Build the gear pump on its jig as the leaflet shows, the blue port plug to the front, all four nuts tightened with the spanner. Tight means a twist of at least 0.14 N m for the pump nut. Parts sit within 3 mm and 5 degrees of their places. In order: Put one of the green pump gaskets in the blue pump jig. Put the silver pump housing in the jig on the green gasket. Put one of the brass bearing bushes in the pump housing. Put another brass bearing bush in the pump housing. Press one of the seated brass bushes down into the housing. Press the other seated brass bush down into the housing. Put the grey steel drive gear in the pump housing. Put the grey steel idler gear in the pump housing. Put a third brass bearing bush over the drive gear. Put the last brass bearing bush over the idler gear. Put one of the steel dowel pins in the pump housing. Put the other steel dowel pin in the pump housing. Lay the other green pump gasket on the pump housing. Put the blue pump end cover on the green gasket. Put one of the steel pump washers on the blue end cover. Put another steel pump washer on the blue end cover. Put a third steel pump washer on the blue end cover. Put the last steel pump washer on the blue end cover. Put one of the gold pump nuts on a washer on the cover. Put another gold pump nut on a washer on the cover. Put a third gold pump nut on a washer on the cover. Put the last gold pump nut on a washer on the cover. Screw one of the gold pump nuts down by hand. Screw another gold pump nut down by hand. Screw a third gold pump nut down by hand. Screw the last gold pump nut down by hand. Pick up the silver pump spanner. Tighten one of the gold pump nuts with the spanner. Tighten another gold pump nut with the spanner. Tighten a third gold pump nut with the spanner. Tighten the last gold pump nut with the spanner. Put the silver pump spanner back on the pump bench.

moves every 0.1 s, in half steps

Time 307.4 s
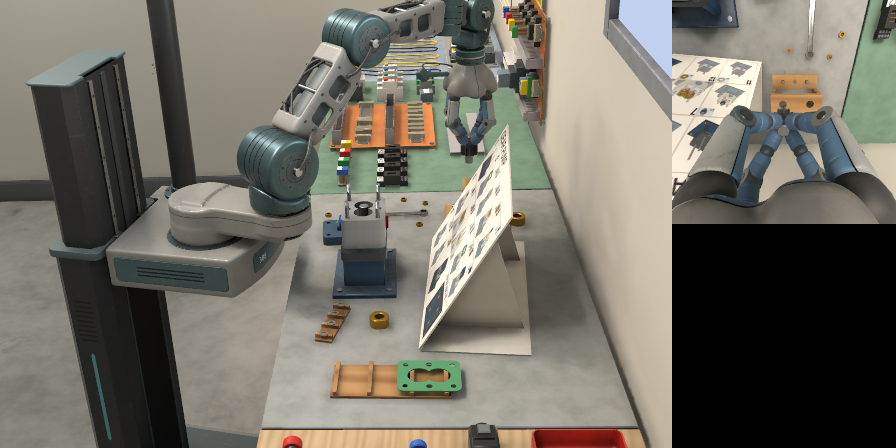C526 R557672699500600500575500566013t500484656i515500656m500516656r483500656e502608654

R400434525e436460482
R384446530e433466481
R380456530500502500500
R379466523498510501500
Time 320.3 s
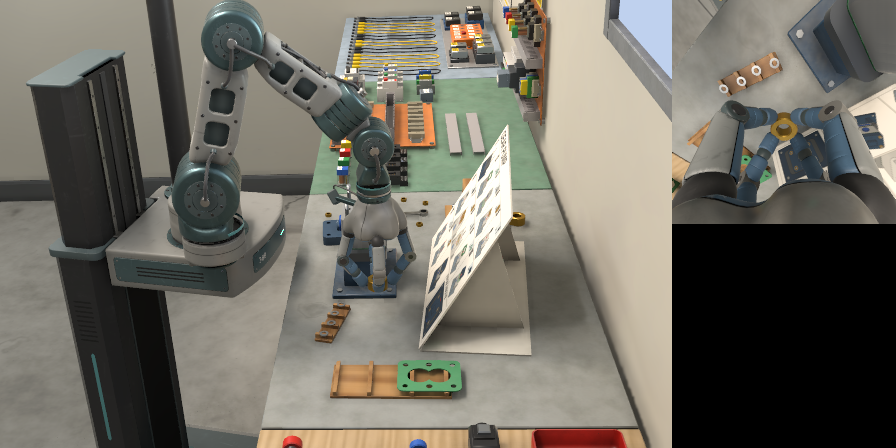C526 R507701608500600500600500504032t500475657i525500657m500525657r477500656e452590603

R495390570i487500494m500487494
R492398584499506503500
R493408595499506503500
R492418603501506502500
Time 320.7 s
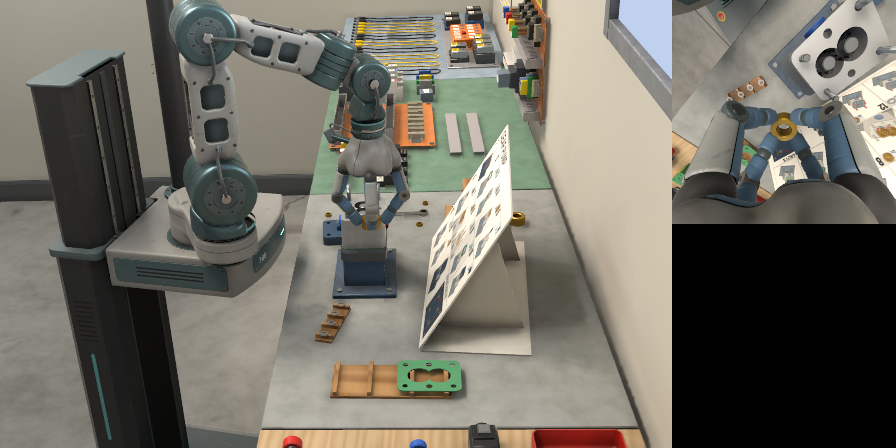C526 R505679625500600500600500500031t500475657i525500656m500525657r477500656e442588604

R491434611501506502500
R491452615500506500500
R492482603
R492512584503502501500
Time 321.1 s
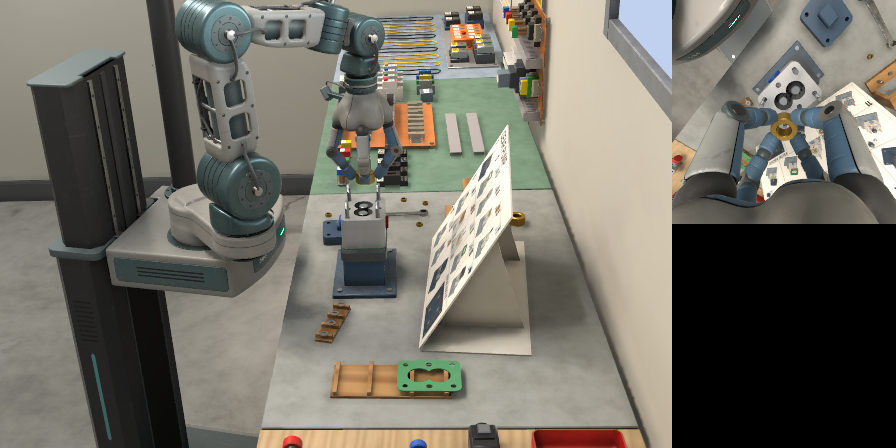C526 R503669648500600499600500496031t500475657i525500656m500525656r477500656e447588606

R495542550503502501500
R497562523
R499558507
R500542500
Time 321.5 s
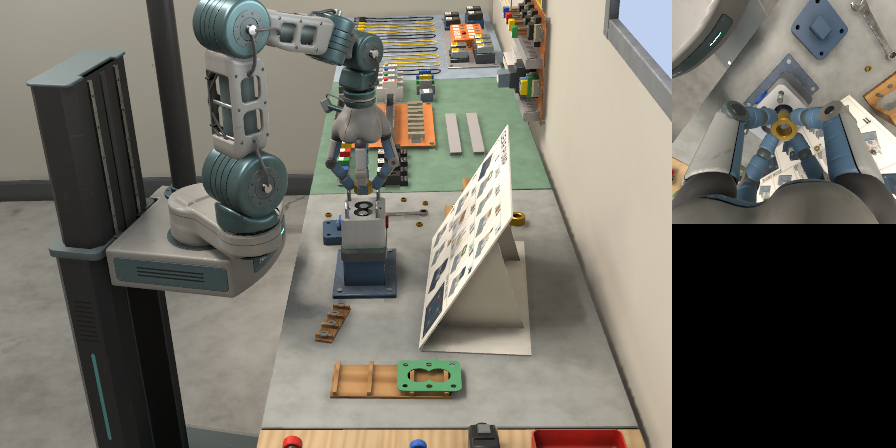C526 R503680655500600500600500495031t500475657i525500656m500525656r477500656e453588610

R499522498
hold
hold
hold
R500502500
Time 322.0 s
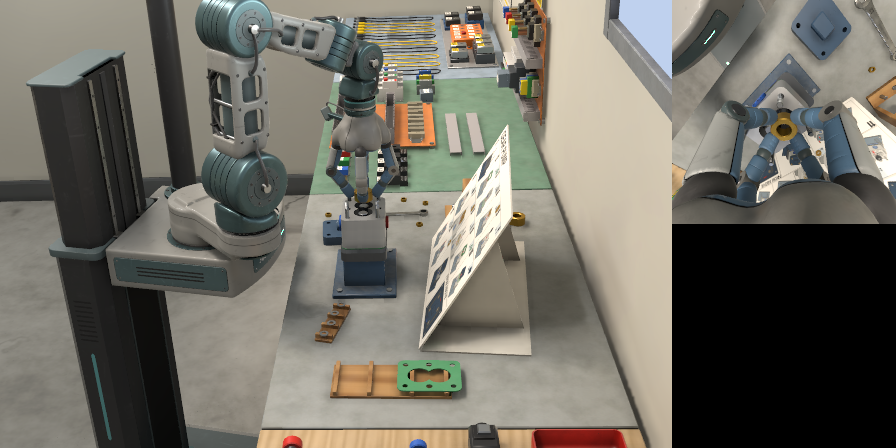C526 R503683655500600500600500495031t500475657i525500656m500525656r477500656e454588611

R500506500
R500510500
R500510500
R500510500
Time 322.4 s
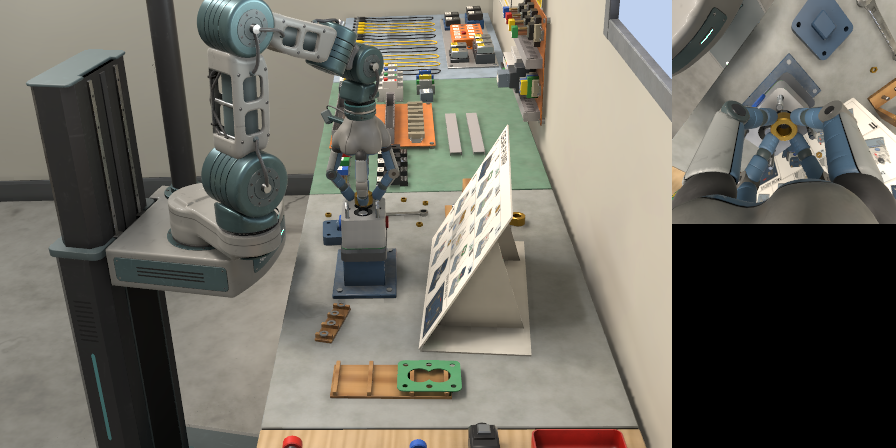C526 R503685655500600500600500495031t500475657i525500656m500525656r477500656e454588611

R498510501
R500510500
R500508500
hold
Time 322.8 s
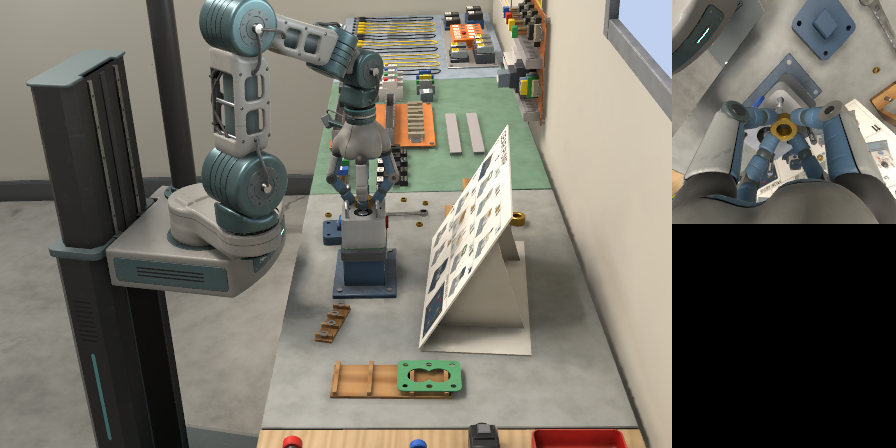C526 R503687655500600500600500495031t500475657i525500656m500525656r477500656e455588612

hold
Rt500507497i488499495m501489495r510499495
Rt500503499i495500498m500495498r505500498
Rt500499500i501500500m500501500r499500500
Rt500497500i503500500m500503500r497500500
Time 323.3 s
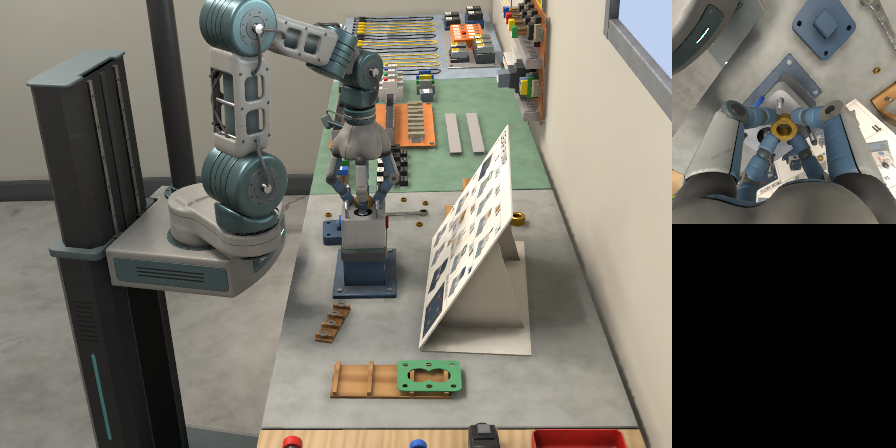C526 R502687655500600500600500495034t500474657i527500657m500526657r476500656e455588612

Rt500496500i504500500m500504500r496500500
hold
Rt500497500r496500500
Ri502500501m500502501r496500501
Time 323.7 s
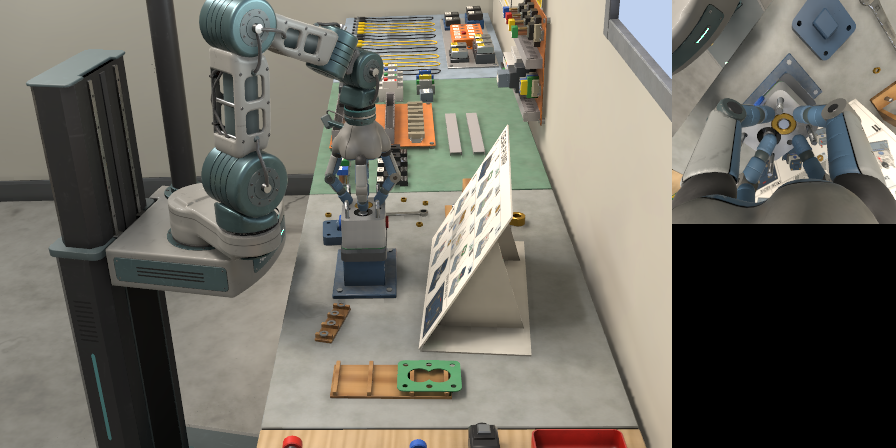C526 R502687655500600500600500495041t500470657i530500657m500530657r472500656e455588612

Rt500498501r496500501
Rm500502501
Ri501500500
Ri501500500m500502500
hold
Rt500498500i502500500m500504500r498500500
R500490500t500494500i505500500m500505500r495500500
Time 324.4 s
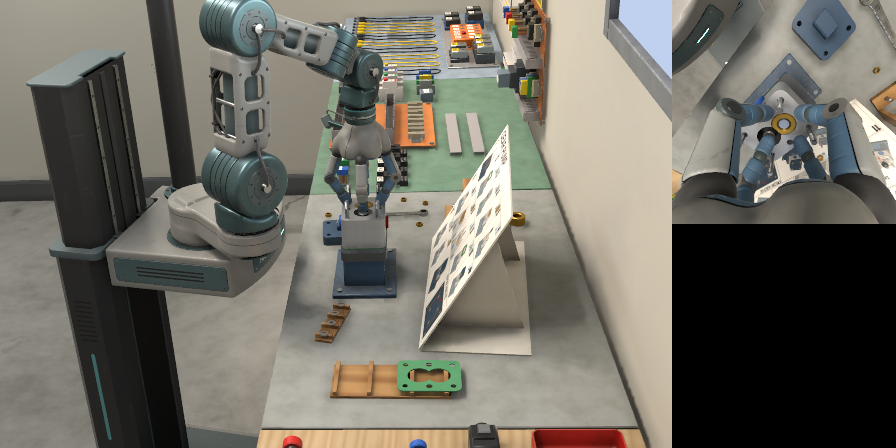C526 R502687655500600500600500495047t500467658i532500658m500533657r468500657e455588612

R500476500t500493500
R500460500t500497500
R503450501
R517456510498502501500t500501500
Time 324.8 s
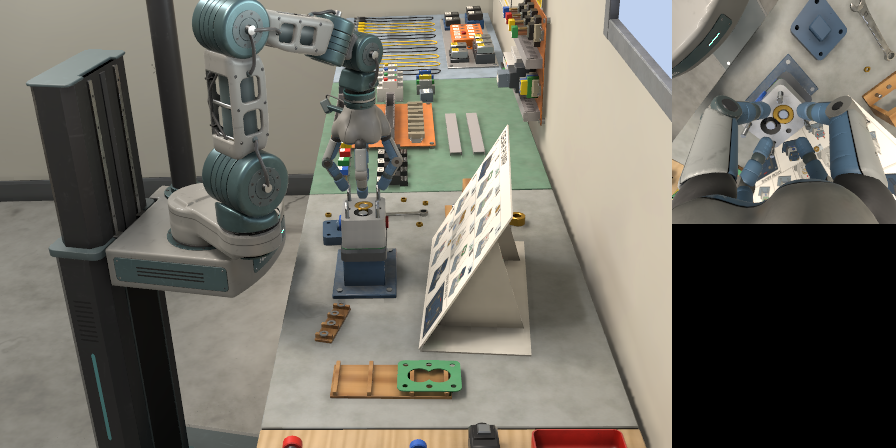C526 R503678655500600501600500495055t500463658i536500658m500536657r464500657e453588610

R539470520498504501500
R563484540498508501500
R580490559496512500500
R589498575495516498500
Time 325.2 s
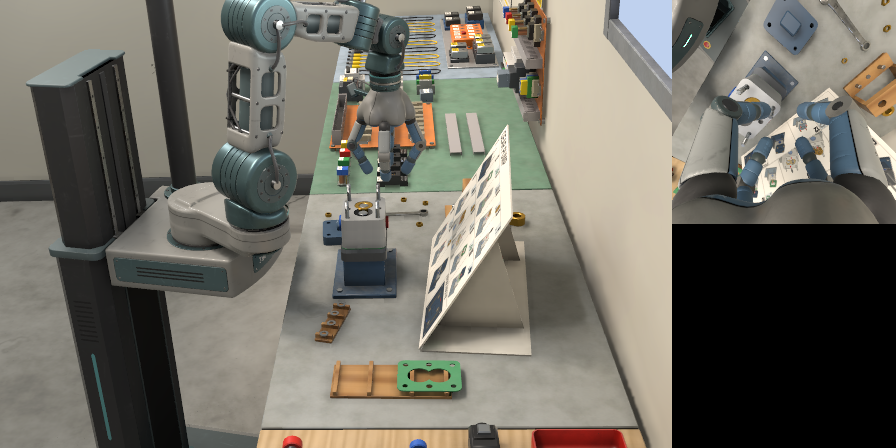C526 R517674665499600498599501488054t500463658i536500658m500537657r464500657e463589619

R588508584497518497500e585526581
R586516585497520497500
R585520586498522496500
R585526587498522494500
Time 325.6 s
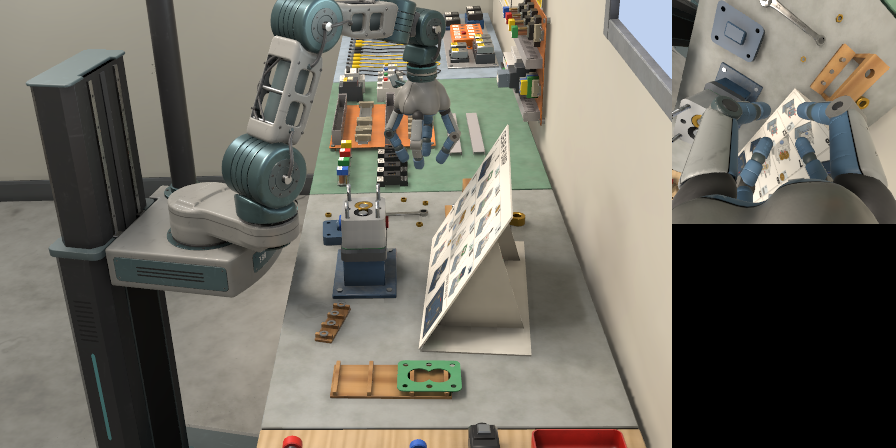C526 R536677684499600496596499473054t500463658i536500658m500537657r464500657e482595637

R584530584498524494500
R583532571500526496500
R582534560500528496500
R584540549500530496500
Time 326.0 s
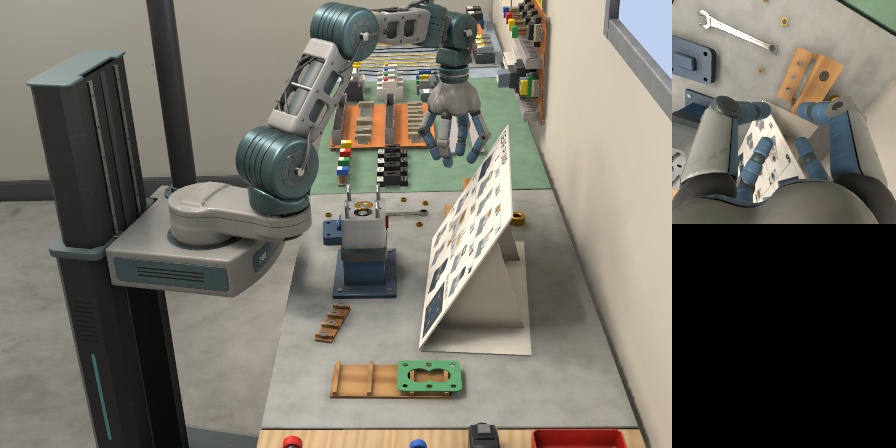C526 R553684698500600494589497455054t500463658i536500658m500537657r464500657e497605655

R588544543503534497500
R591550530503534497500
R590556518503534497500
R586562507504530498500
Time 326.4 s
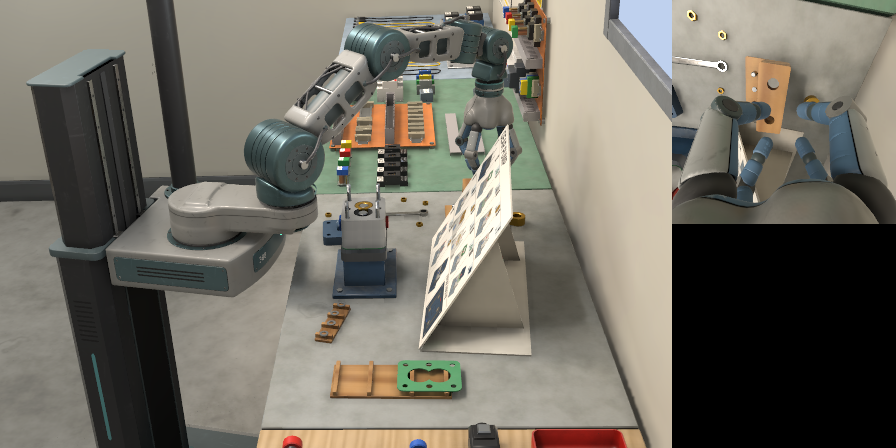C526 R572695704499600496575498434054t500463658i536500658m500537657r464500657e512618666

R578568495506526498500
R564572488506520498500e544564501
R548572484506514498500e534558492
R531560487504510498500
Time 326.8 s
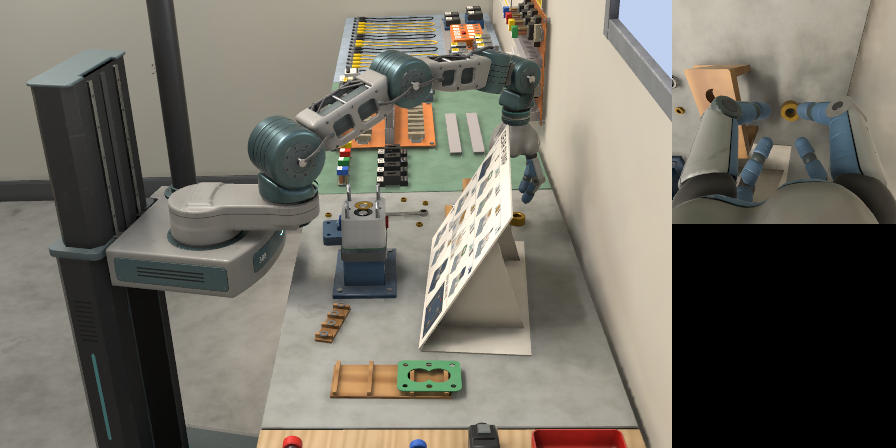C526 R585711702499600499566500424054t500463658i536500658m500537657r464500657e522632668

R519542489
R510522493
R503508497502500499500
hold
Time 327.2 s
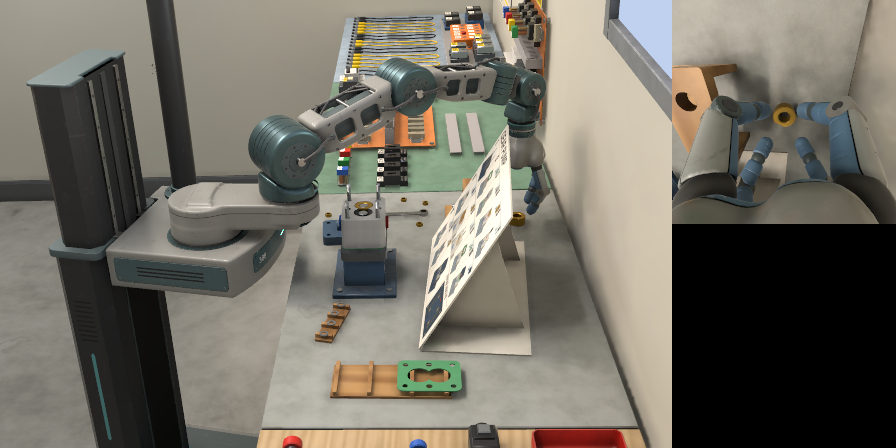C526 R586715701499600500564500424054t500463658i536500658m500537657r464500657e524636668

hold
R503504501494492502500
R503512503491486508500
R501524506491484510500
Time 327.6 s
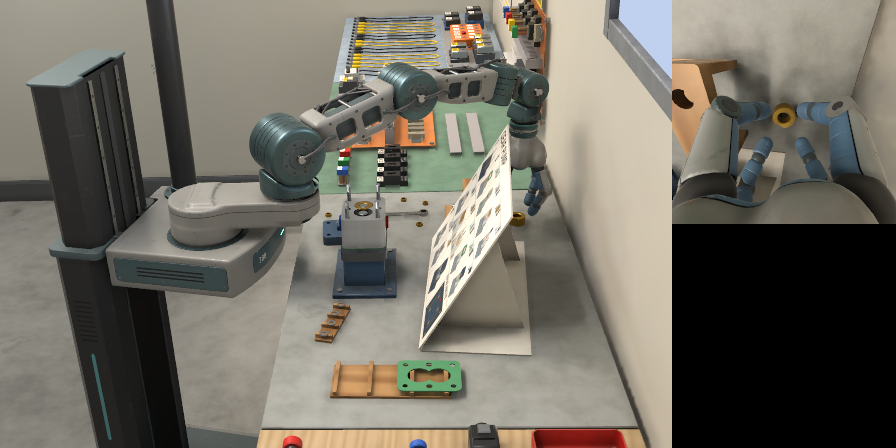C526 R587716701496600496569500428054t500463658i536500658m500537657r464500657e525639671

R500532504492486508500
R500530500495490504500
R499526503496496502500
R500514500
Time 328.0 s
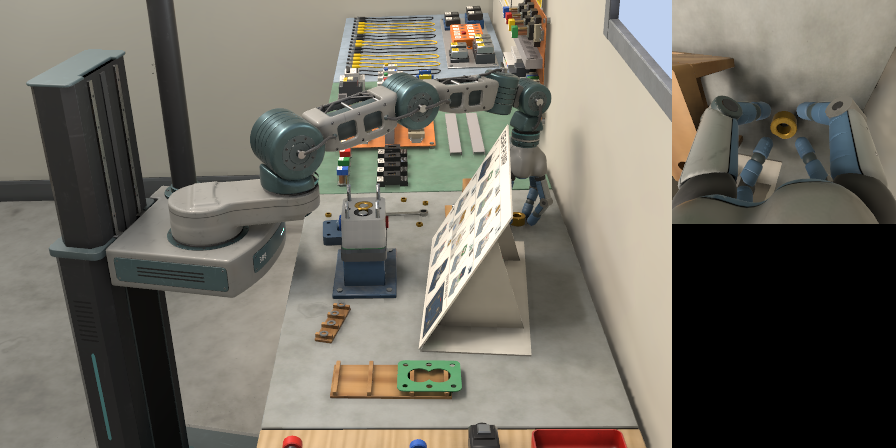C526 R587723701493599492573500432054t500463658i536500658m500537657r464500657e527646677

R500504500
hold
hold
Rt500512500i488500500m500488500r511500500
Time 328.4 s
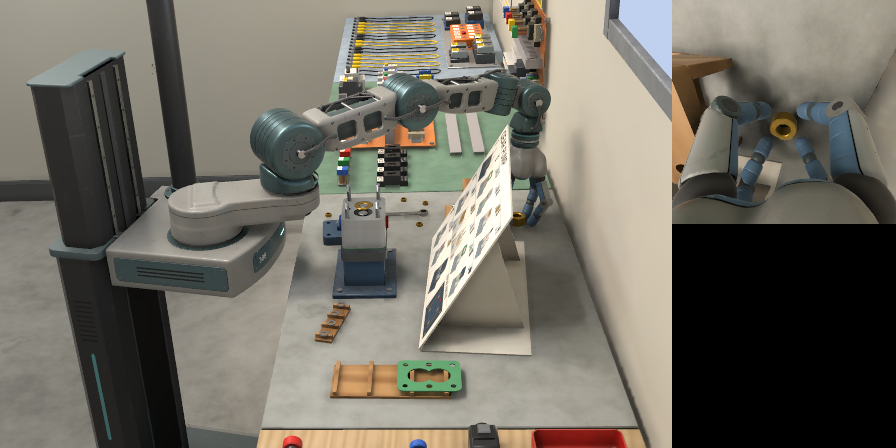C526 R587723701493599492573500432054t500464658i536500658m500536657r464500657e526647678

hold
Rt500508500i489500500m500489500r511500500
Rt500504498i494500498m500495498r505500498
Rt500506497i491500496m500492496r508500497
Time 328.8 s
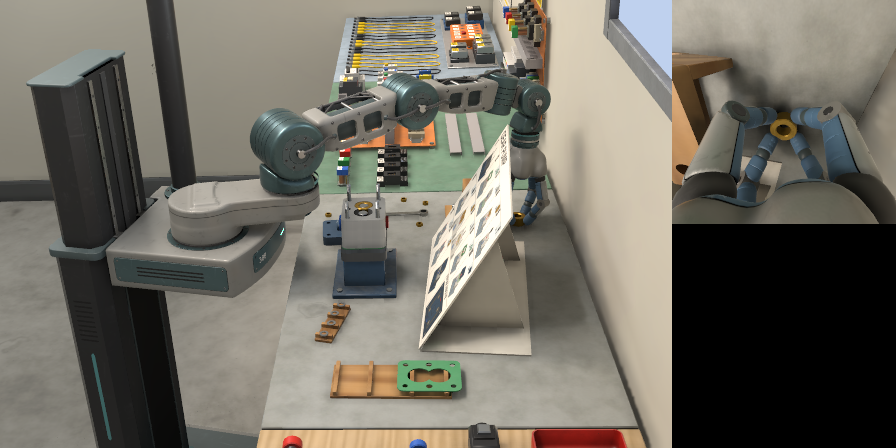C526 R587723701493599492573500432033t500474657i525500658m500526657r475500657e526646678

Rt500508496i488500494m500488494r511500495
Rt500506498i491500496m500491496r508500497
Rr507500497
hold
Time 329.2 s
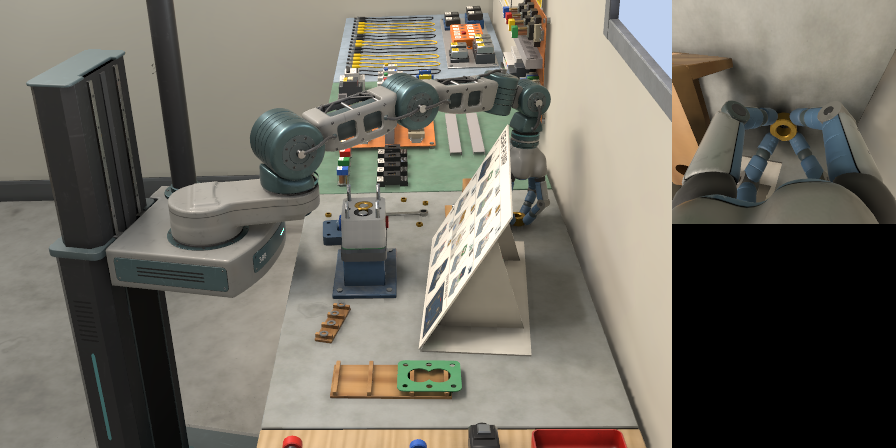C526 R587723701493599492573500432031t500475657i524500657m500525657r476500656e526646678

hold
R500480500500496500500
R498458501502490499500
R490438507504476500500
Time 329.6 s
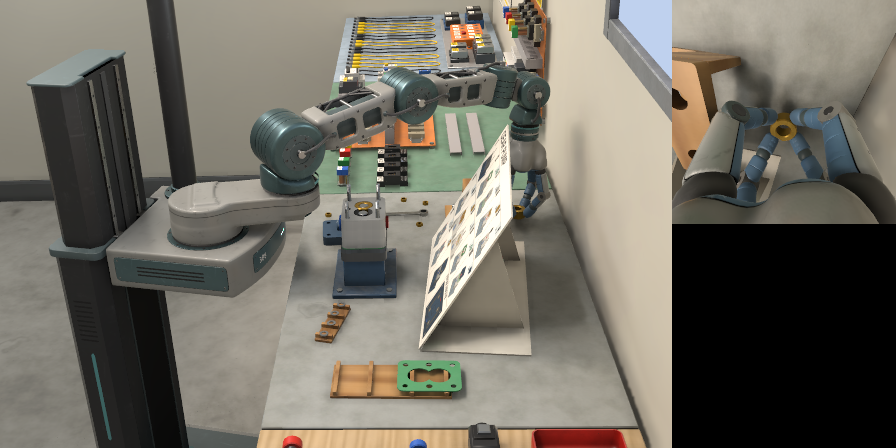C526 R586717702494600493577500436031t500475657i524500657m500525657r476500656e526644677

R481424511505460502500
R468416518506448504500t500507497i490500495m500489496r509500496
R455416526506442504500t500508497i488500495m500488495r511500495
R443420529505440502500t500508496i487500494m500487494
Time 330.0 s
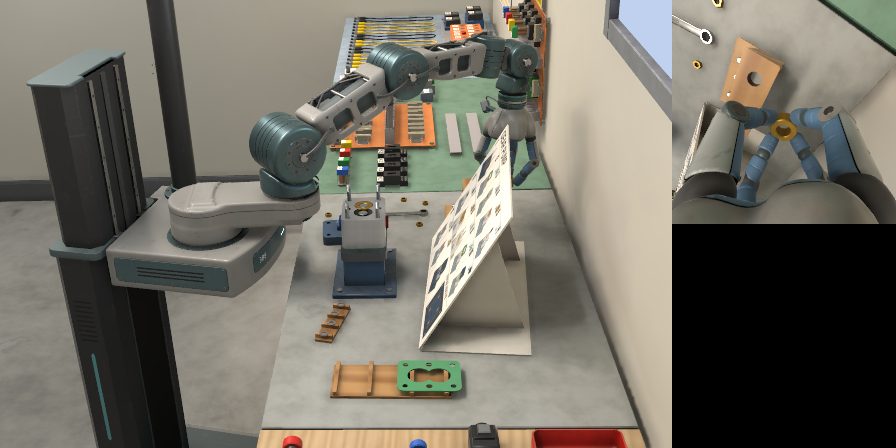C526 R579700706495600495596504471031t500475657i524500657m500525657r476500656e521630675

R435426532505438502500r511500495e455442482
R429434533505438502500
R426440530506438504500t500508497
R420446528508438503500
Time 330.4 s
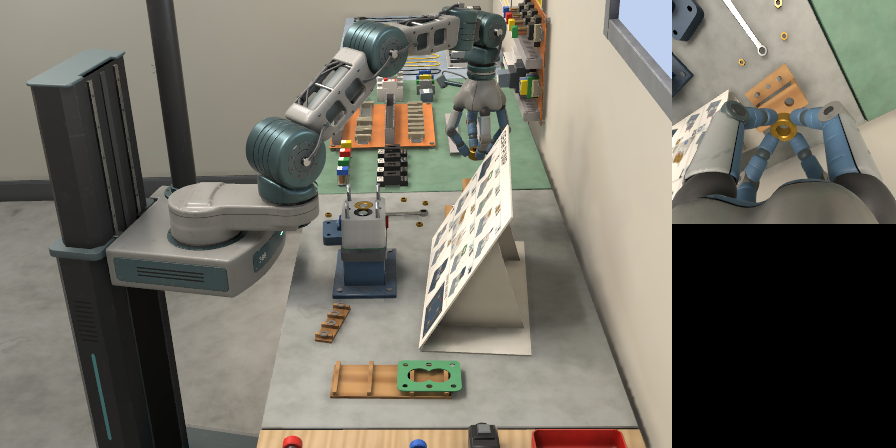C526 R563686713496600497598505517031t500475656i524500657m500525656r476500656e511617671

R418450522507436501500
R417454514504432500500
R418458507504430500500
R420464497505430502500
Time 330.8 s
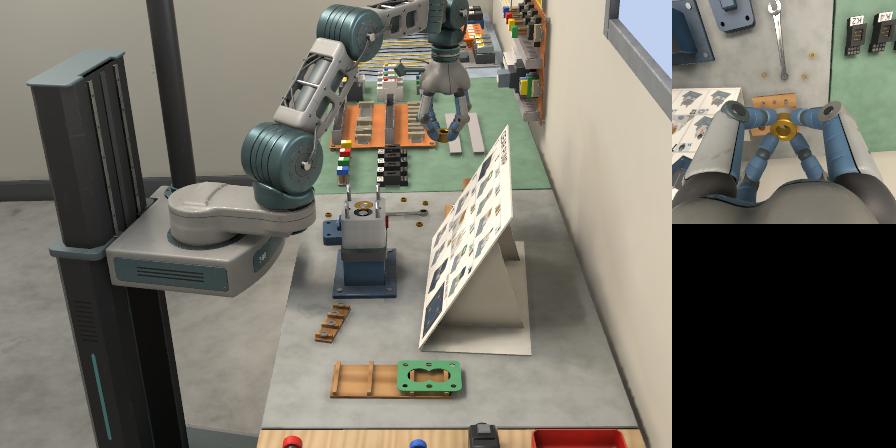C526 R546676716498600499577502563031t500475656i524500657m500525656r476500656e500608664

R424466485507428501500
R428470470506426499500e451472441
R434474459506424498500e448476435
R441478445504424498500
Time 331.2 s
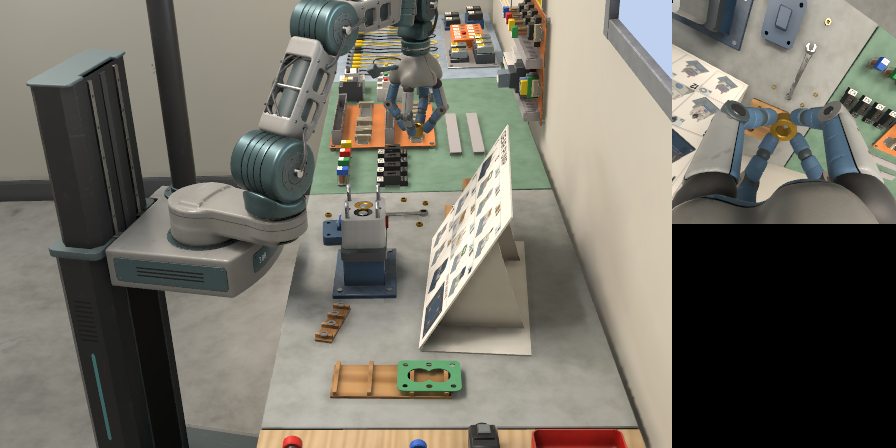C526 R531670709499600503532498595031t500475656i524500657m500525656r476500656e488601652

R448482435504426498500
R455486426504428498500
R460488417503430497500
R467490412503432497500
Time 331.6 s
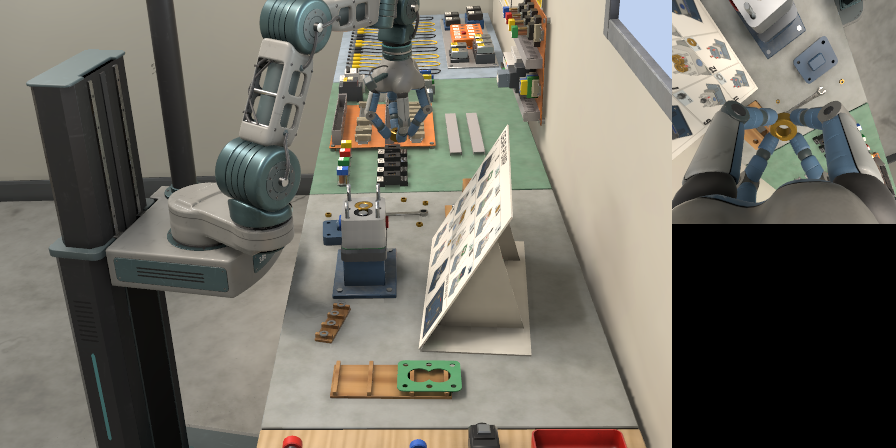C526 R521668692500600505479495598031t500475656i524500657m500525656r476500656e477595636

R470494409503434497500
R472498405502436495500
R472500403502438495500
R471502402502440495500
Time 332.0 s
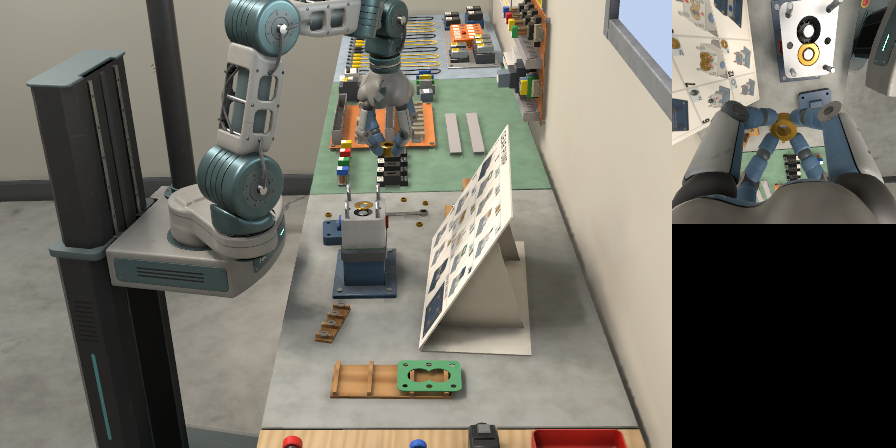C526 R515667672501600508437495577031t500475656i524500657m500525656r476500656e464591620

R470504404502440495500
R462510407499440494500
R456516412499440494500
R454522428500446496500
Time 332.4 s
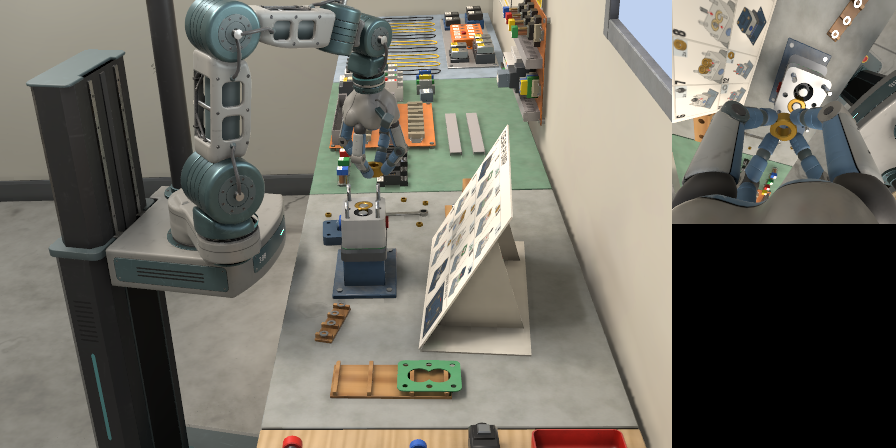C526 R507670653502600510410498543031t500475656i524500657m500525656r476500656e449589608

R459528444500456496500
R473542468500472496500
R486550488499484498500
R497546497
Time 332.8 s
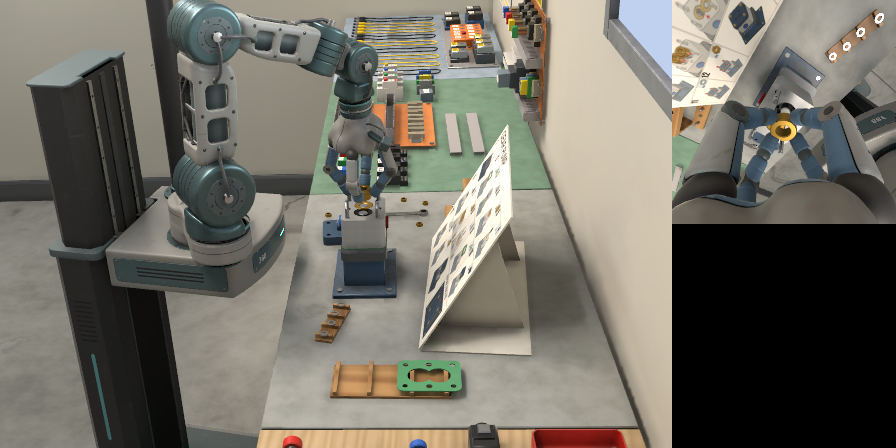C526 R502680647502599510403500525031t500475656i524500657m500525656r476500656e443588605

R500536500
R500518500
R500506500
hold
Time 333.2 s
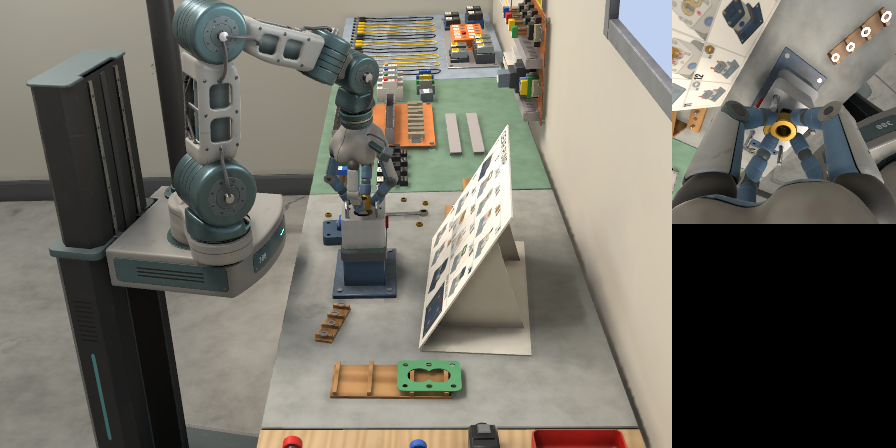C526 R502683647502599510403500525031t500475656i524500657m500525656r476500656e445588606

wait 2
R500502500
R502508499
R502512499500498500500i488499494r511499495
R502510499
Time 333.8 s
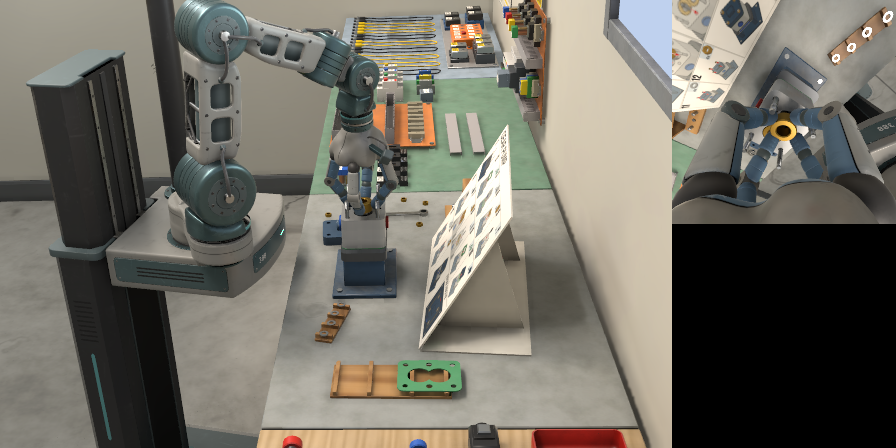C526 R502685647502599510403500524031t500475656i524500657m500525656r476500656e445588606

R500510500i488499494r511499494
R500510500i488499495m499488495r511499495
R500508500i488499495m499488495r511499495
Ri488499495m499487495r512499495
